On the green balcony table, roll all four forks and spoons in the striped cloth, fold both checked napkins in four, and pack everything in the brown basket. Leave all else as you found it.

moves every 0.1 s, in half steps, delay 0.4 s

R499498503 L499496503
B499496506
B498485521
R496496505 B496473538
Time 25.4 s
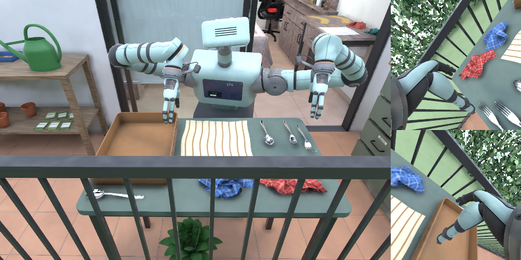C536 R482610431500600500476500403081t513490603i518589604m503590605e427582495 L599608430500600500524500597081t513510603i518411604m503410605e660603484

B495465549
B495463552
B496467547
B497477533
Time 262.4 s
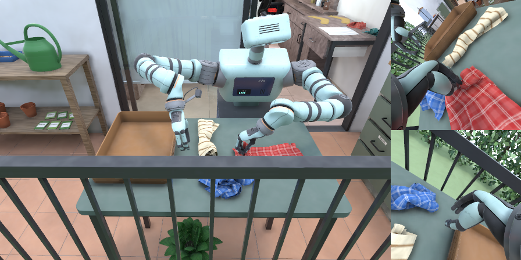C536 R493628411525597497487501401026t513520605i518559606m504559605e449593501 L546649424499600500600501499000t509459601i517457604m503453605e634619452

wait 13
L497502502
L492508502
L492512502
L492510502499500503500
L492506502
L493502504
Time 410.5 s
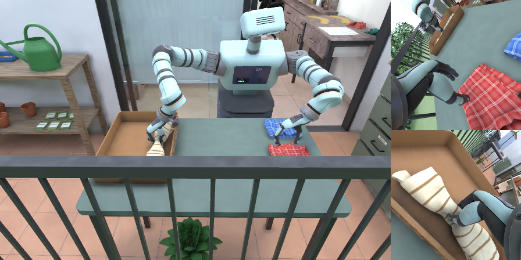C536 R463653444516599500401516495000t512534604i514546605m504547605e466590518 L582639424502599488600498499049t513492604i517430605m503430605e640615486

R499496503500500507500t500491501i501508501m500506501
R499496503500500507500t500495501i501505501m500503501
R499496503499500505500t500494500i500506500m500505500
R499494503500500504500t500499500i500501500m500502499
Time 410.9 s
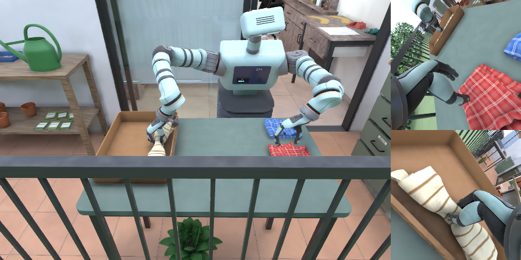C536 R463654444515599501401515494004t513532604i517548605m503549605e467589518 L582639424502599488600498499049t513492604i517430605m503430605e640615486

R499494503500500504500t500495500i500504500m500506499
R498496501499500505500t500498500i500501500m500503500
R498496501499500505500t500494500i500505500m500505500
R499496503500500504500t500498500i500502500m500501500
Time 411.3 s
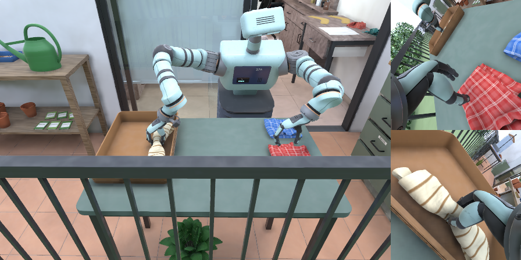C536 R463654444510599500401510494017t513525605i518555605m503554606e467589518 L582639424502599488600498499049t513492604i517430605m503430605e640615486

R499496503500500504500t500493500i500508500m500505500
Rt500498500i500504500m500501500
R498494501t500493500i500510500m500506500
R497494502t500498500i500505500m500501500
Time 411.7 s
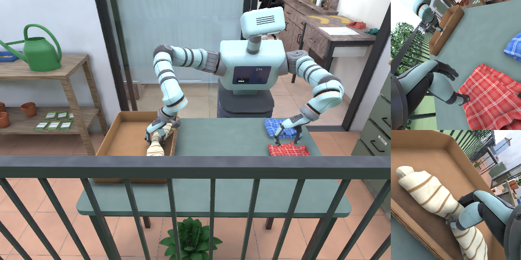C536 R462653443507600500400507494025t513521605i518557605m503559605e468589517 L582639424502599488600498499049t513492604i517430605m503430605e640615486

Rt500493500i500510500m500507500
R499496503t500498500i500505500m500502500
R498496501t500493500i499510499m500507500
R499494503i499509499m500505500
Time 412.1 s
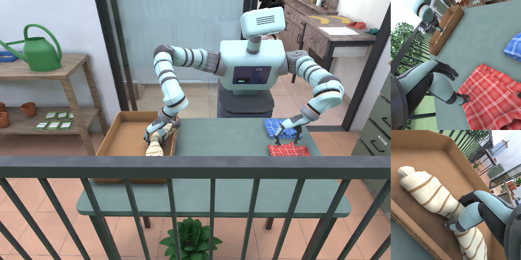C536 R461653443505600500400505494035t512516605i518564605m503563605e468589517 L582639424502599488600498499049t513492604i517430605m503430605e640615486

R499488503
R499478503i500503500m500502500
R500464504i501497501
R500454504i501495501
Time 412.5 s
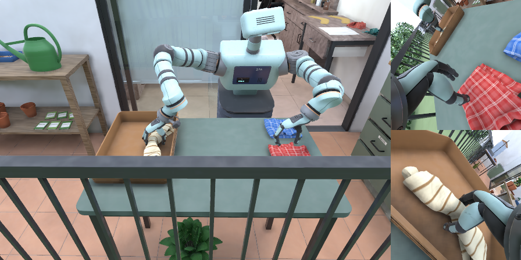C536 R461653443505600500400505494047t512511605i517572605m503568605e468589517 L582639424502599488600498499049t513492604i517430605m503430605e640615486

R501446502
R501444502i500497500
R501448502
R504454502i499500500
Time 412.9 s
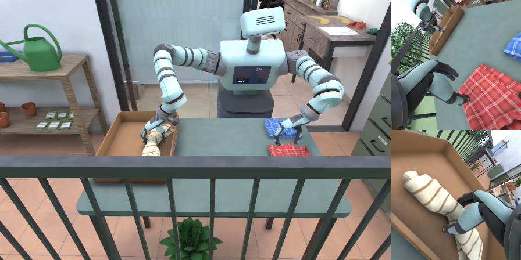C536 R460649443505600500400505494054t512508605i517576605m503571605e468587518 L582639424502599488600498499049t513492604i517430605m503430605e640615486

R515460510i500499500
R528464516499502503500
R546466524
R563466533501502502500
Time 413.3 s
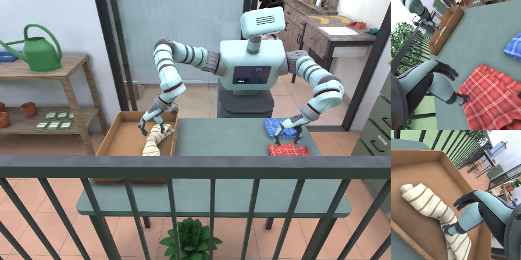C536 R460637443506600500400506494052t512508605i518572605m503571605e470582520 L582639424502599488600498499049t513492604i517430605m503430605e640615486

R576468539501502502500
R583474540501502502500
R582480538501504502500m500499500
R578486536e524488489
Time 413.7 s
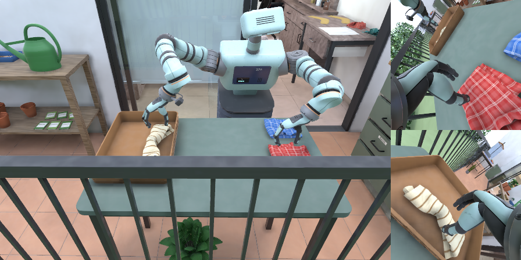C536 R468630447504600500400504495051t512508605i518571605m503571605e471577522 L582639424502599488600498499049t513492604i517430605m503430605e640615486

R572492533501502502500e523494484
R566496527
R563498526
R563498526501502497500
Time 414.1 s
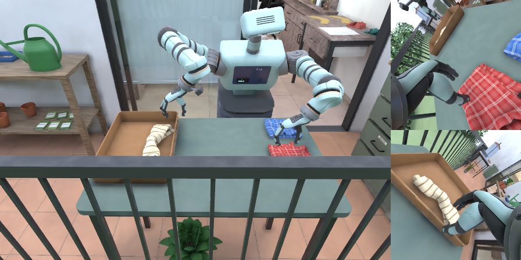C536 R485625455502600499400502497051t512507605i518571605m503571605e475571523 L582639424502599488600498499049t513492604i517430605m503430605e640615486

R562500524
R561502522500502500500
R561504522
R561506522502502499500
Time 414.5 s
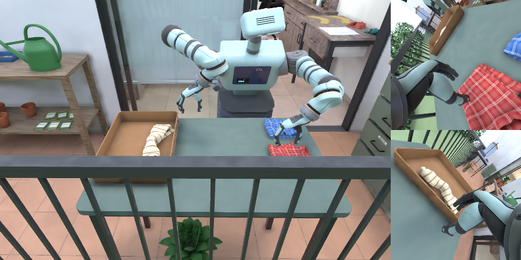C536 R499625461501600500400501498051t512507605i518571605m503570605e479569522 L582639424502599488600498499049t513492604i517430605m503430605e640615486

R560508521
R560512521
R559516519
R556518516500502500500
